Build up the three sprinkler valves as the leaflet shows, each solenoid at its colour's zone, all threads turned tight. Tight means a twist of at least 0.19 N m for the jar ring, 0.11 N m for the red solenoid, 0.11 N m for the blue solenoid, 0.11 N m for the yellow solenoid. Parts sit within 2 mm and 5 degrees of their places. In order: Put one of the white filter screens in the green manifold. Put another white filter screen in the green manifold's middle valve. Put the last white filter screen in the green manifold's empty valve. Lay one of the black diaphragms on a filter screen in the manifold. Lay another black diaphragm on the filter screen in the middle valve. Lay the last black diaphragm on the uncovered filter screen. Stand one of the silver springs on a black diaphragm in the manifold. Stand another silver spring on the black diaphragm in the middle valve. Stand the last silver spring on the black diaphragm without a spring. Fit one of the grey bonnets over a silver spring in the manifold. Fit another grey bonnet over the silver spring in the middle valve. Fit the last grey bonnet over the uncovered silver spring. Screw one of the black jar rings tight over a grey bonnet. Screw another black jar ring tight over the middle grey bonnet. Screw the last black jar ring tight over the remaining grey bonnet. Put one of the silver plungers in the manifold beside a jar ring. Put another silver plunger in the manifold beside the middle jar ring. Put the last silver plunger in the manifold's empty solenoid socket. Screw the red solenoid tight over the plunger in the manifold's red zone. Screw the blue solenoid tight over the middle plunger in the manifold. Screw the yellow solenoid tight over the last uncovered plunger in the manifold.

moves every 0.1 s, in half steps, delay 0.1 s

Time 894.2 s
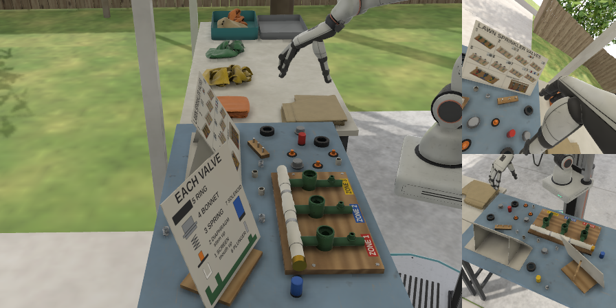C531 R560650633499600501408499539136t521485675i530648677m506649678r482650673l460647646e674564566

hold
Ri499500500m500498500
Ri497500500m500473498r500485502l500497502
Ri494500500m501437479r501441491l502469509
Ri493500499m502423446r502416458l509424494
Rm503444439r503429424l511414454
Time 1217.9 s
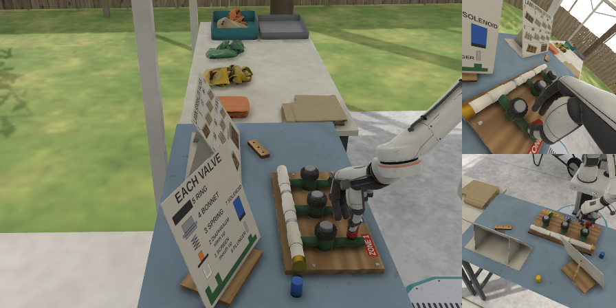C531 R568695490499600500473500596032t523534678i534586678m508588677r486561579l469559572e665587505

R514502540t496508498
R529500532t494507498
R539500516t488507498
R540498499t488500499
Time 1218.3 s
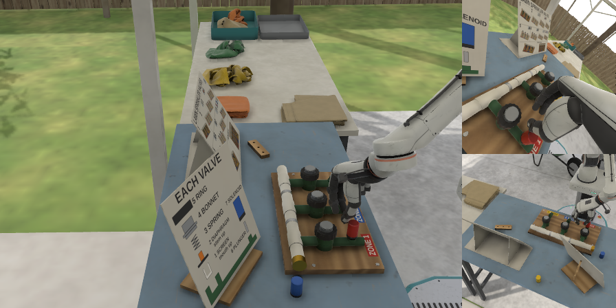C531 R570695497498600500473500596022t526547675i534589678m508590677r486561579l469559572e667586509

R533500482t492495500
R520500472t496494501
R506502468t499493502
R493502468t502492502r501500500l499500500
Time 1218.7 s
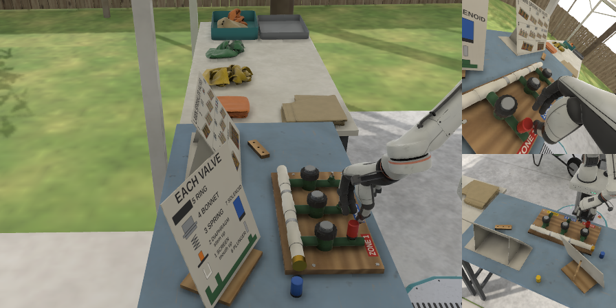C531 R576695493498600500473499596022t514547674i534589678m508590677r486561579l469559572e670584509

R480500477t505492503
R468500487t509494502
R466500502t511499501r499500500l501500500
R470500517t511505500
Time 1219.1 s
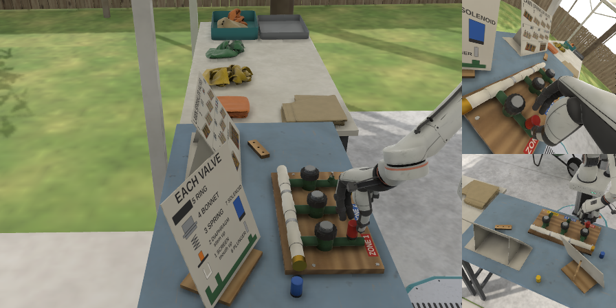C531 R572696488499600501472499596036t514532677i534589678m508590677r487561580l468559572e667587505

R481498531t508509499
R493498539t505513498
R512500536t500514498
R526500530t496512498
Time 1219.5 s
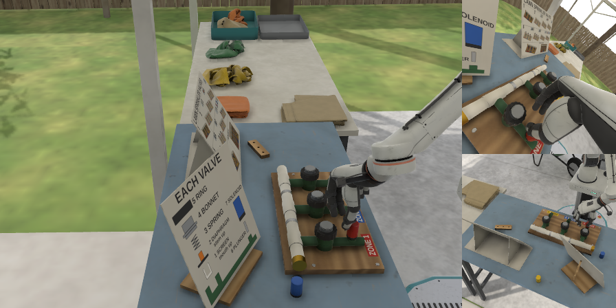C531 R568696494499600500473499596031t529538677i534589678m508590677r486561580l468559572e665587507

R537500515t492507499
R540498499t490501500
R533500482t492497500
R520500472t494493501
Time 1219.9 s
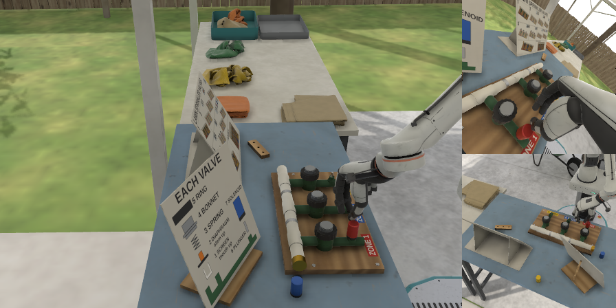C531 R574696496498600500473499596017t522551674i534589678m508591677r486561580l468559572e669584509

R506500468t497490502
R493502468t500487503
R479502475t504486503
R468502483t509487503
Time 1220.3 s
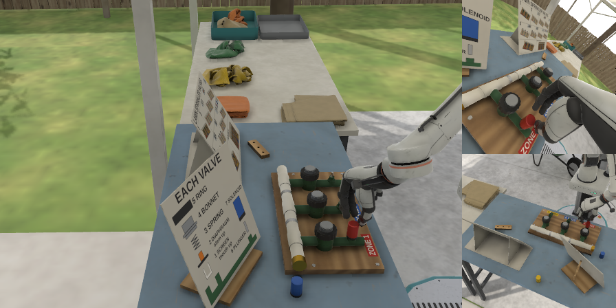C531 R575696490499600501473499596023t510545674i534589678m508590677r486561580l468559572e669585507

R465502499t513494502
R468500516t512502501
R479498530t509506500
R494498537t505510499
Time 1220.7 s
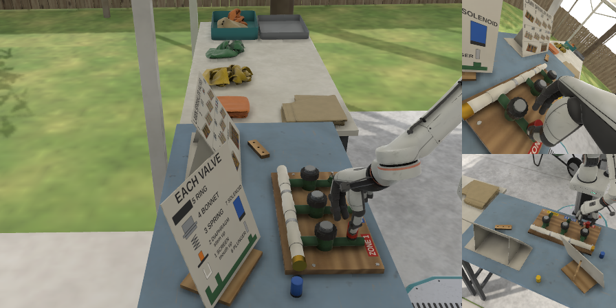C531 R568696490499600500473499596039t523530678i534589678m508591677r486561580l468559572e665588505

R512500536t500512499
R526500530t496512498
R536500517t493509498
R541500502t490503499
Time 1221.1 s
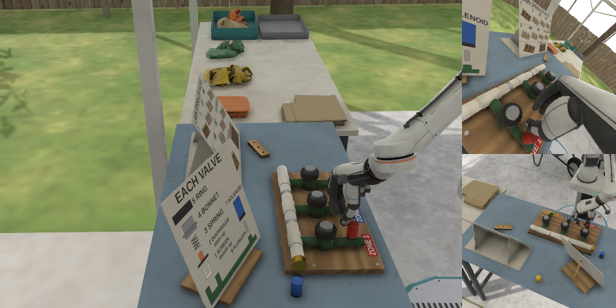C531 R570697497498600500473499596023t531545676i534589678m508591677r486561580l468559572e666586508

R534500483t489497500
R523500471t490493501
R508500464t491488503
R496500463t497484504
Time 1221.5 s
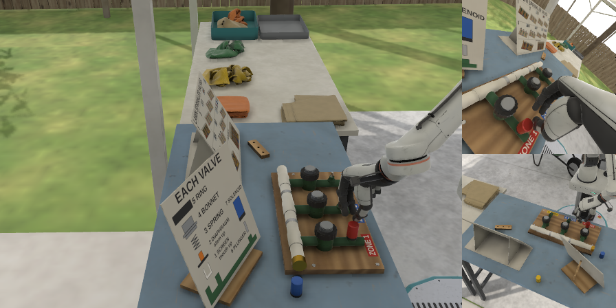C531 R576696494498600500473499596015t517554673i534589678m508591677r486561580l468559572e670584508

R491502463t502482504
R490504464t507482504
R491504476t510488503
R499500493t505501501i500502500r500499502l501498503
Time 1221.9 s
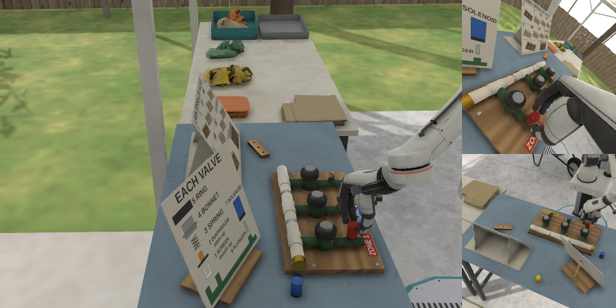C531 R574697486499600501472499596033t517536677i534589678m508591677r486561580l468559572e668586505

Rt503506499l501498505
Rt501508499r500499502
Rr500498503
Rt500502500m500501500r500498506l501500502
